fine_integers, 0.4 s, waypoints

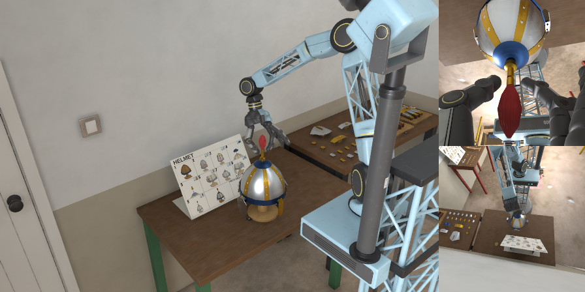R 592 42 356, -34 7 -94, -25 -97 2, 32, tips 0 -30 175, 30 111 167, 0 26 178, -30 110 168. Base. Camera -531 1006 1200, 73 -48 -49, -57 -82 -6
59174,4152,35556,-30433,3937,5413,3239,0,-2988,17542,3034,11146,16734,0,2581,17798,-3034,11016,16762,0,0,0

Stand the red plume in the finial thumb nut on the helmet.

60054,3980,35543,-30432,3936,5412,3581,0,-3110,17588,3034,12402,15760,0,2784,17796,-3034,12399,15708,-3,0,0
